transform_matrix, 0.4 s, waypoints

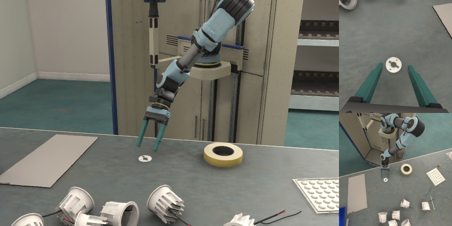R 322 -615 803, 20 -60 -78, -95 -31 0, 59. Camera 1192 -1329 1370, -68 64 -37, 69 73 0
matrix: 0.244 -0.949 0.197 0.322 -0.736 -0.314 -0.599 -0.615 0.631 0.001 -0.776 0.803; gripper: 0.059

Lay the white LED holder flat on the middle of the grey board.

matrix: 0.244 -0.949 0.197 0.331 -0.736 -0.314 -0.599 -0.632 0.631 0.001 -0.776 0.773
